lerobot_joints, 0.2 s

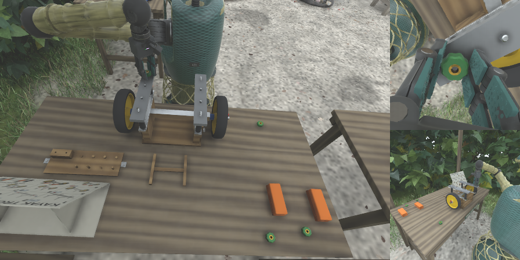R joints 121 62 93 129 -58 -104 -146, 485 -237 261, 0 0 -100, 60 -80 0, 33. Torso joints 443. Base. Camera 1142 -130 768, -57 11 -82, 9 99 8
{"j1.pos": 121.5, "j2.pos": 61.8, "j3.pos": 93.2, "j4.pos": 128.6, "j5.pos": -58.5, "j6.pos": -104.0, "j7.pos": -146.0, "grip.pos": 29, "t1.pos": 443.5, "forward.pos": 0.0, "left.pos": 0.0, "turn_left.pos": 0.0}

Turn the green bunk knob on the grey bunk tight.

{"j1.pos": 123.8, "j2.pos": 61.9, "j3.pos": 90.6, "j4.pos": 128.6, "j5.pos": -58.2, "j6.pos": -103.0, "j7.pos": -130.8, "grip.pos": 17, "t1.pos": 443.5, "forward.pos": 0.0, "left.pos": 0.0, "turn_left.pos": 0.0}
